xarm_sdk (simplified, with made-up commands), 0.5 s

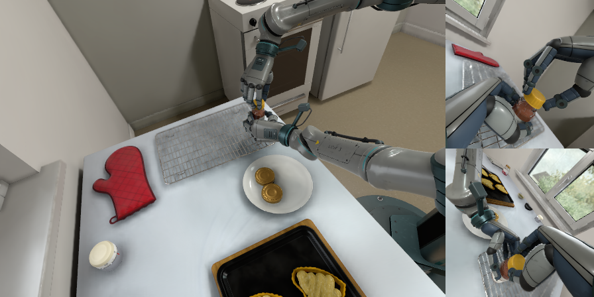R 665 77 911, 4 4 -100, 22 98 5, 29, tips 15 22 122, 22 64 123, 4 68 123, -12 60 119, -28 62 108. L 679 74 854, 48 -83 -28, -87 -48 -6, 34, tips 15 -19 122, 21 -67 123, 4 -68 123, -12 -68 119, -28 -64 108. Camera 502 616 1352, 35 -56 -75, -92 -37 -15
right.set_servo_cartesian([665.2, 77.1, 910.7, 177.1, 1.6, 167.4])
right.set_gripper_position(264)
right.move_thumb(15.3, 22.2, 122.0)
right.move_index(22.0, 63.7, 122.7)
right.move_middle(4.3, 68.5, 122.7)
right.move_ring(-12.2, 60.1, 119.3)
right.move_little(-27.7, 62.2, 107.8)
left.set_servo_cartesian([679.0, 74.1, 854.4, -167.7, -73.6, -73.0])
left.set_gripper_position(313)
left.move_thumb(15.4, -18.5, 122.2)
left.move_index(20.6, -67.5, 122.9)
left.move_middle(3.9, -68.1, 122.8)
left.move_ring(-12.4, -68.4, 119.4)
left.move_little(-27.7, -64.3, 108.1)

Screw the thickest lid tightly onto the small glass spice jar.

right.set_servo_cartesian([665.0, 76.8, 904.5, 177.1, 1.6, 167.4])
right.set_gripper_position(127)
right.move_thumb(17.8, 54.5, 109.9)
right.move_index(20.6, 47.3, 117.8)
right.move_middle(5.0, 53.8, 117.2)
right.move_ring(-11.9, 57.8, 118.6)
right.move_little(-27.6, 62.4, 107.8)
left.set_servo_cartesian([679.0, 74.2, 854.8, -167.8, -73.6, -72.8])
left.set_gripper_position(176)
left.move_thumb(16.8, -46.6, 114.2)
left.move_index(20.1, -53.3, 119.5)
left.move_middle(4.2, -60.1, 120.1)
left.move_ring(-11.9, -64.1, 118.5)
left.move_little(-27.7, -64.1, 108.1)
